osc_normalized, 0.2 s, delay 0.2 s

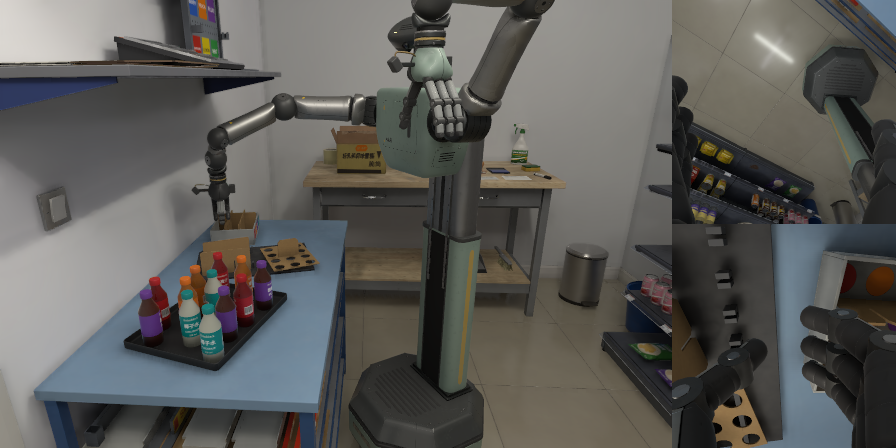R 650 -404 136, -2 -11 -99, -20 -97 11, 24, tips 0 -22 145, 23 20 147, 0 20 147, -23 20 146. L 386 456 541, 0 0 -100, 0 -100 0, 126, tips 0 76 145, 23 -74 147, 0 -74 147, -23 -74 147. Base. Camera 948 1180 636, -42 -85 -32, -90 45 -1

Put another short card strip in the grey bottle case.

[0.092, 0.222, -0.017, -0.001, -0.006, 0.053, 0.61, 0.000, 0.000, 0.000, 0.000, 0.000, 0.000, 0.000, 0.000, 0.000, 0.000, 0.000, 0.000, 0.001, 0.005, -0.002, 0.000, 0.000, 0.000, -1.00, 0.000, 0.000, 0.000, 0.000, 0.000, 0.000, 0.000, 0.000, 0.000, 0.000, 0.000, 0.000, 0.000, 0.000, 0.000]
